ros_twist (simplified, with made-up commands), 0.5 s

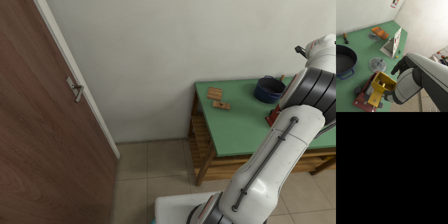R 543 -601 234, -1 -1 -100, 0 -100 1, 41, tips 22 23 177, 22 110 178, 9 62 105, -14 57 94, -30 55 85. Base. Head -5 48. Camera 20 147 767, 67 -6 -74, -9 -100 0

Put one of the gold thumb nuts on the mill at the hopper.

twist: {linear: {x: 0.000, y: 0.000, z: 0.019}, angular: {x: 0.00, y: 0.00, z: 0.00}}
gripper: {position: 0.041}
thumb: {thumb_x: 0.000, thumb_y: 0.000, thumb_z: 0.000}
index: {index_x: 0.000, index_y: 0.000, index_z: 0.000}
middle: {middle_x: 0.000, middle_y: 0.000, middle_z: 0.000}
ring: {ring_x: 0.000, ring_y: 0.000, ring_z: 0.000}
little: {little_x: 0.000, little_y: 0.000, little_z: 0.000}
cmd_vel: {linear: {x: 0.000, y: 0.000}, angular: {z: 0.000}}
head: {pan: 0.00, tilt: 0.00}
